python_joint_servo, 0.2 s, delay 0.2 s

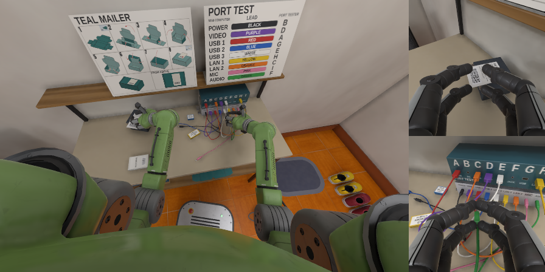R joints -2 -37 79 61 52 -64 69, 598 -64 150, 69 49 -53, 56 -83 -4, 0, tips 18 -6 146, 18 5 146, -18 8 147, -18 -8 147. L joints 0 -37 77 67 94 97 -54, 495 407 187, 31 83 -47, 94 -35 0, 13, tips 18 15 146, 18 -14 147, -18 -15 147, -18 14 147. Torso joints 703. Base. Camera 100 9 735, 52 7 -85, 13 -99 0
right.servo_j([-0.032, -0.649, 1.375, 1.059, 0.911, -1.112, 1.196])
right.gripper.move(0.000)
right.move_thumb(0.018, -0.006, 0.146)
right.move_index(0.018, 0.005, 0.146)
right.move_middle(-0.018, 0.008, 0.147)
right.move_ring(-0.018, -0.008, 0.147)
left.servo_j([0.004, -0.644, 1.342, 1.175, 1.634, 1.693, -0.951])
left.gripper.move(0.013)
left.move_thumb(0.018, 0.015, 0.146)
left.move_index(0.018, -0.014, 0.147)
left.move_middle(-0.018, -0.015, 0.147)
left.move_ring(-0.018, 0.014, 0.147)
torso.move(0.703)
base.move(0.000, 0.000, 0.000)

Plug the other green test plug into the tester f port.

right.servo_j([-0.059, -0.529, 1.254, 1.006, 0.687, -0.729, 1.221])
right.move_thumb(0.018, 0.003, 0.142)
right.move_index(0.018, -0.008, 0.140)
right.move_middle(-0.018, -0.007, 0.139)
right.move_ring(-0.018, 0.007, 0.140)
left.move_thumb(0.018, 0.014, 0.146)
left.move_index(0.018, -0.014, 0.146)
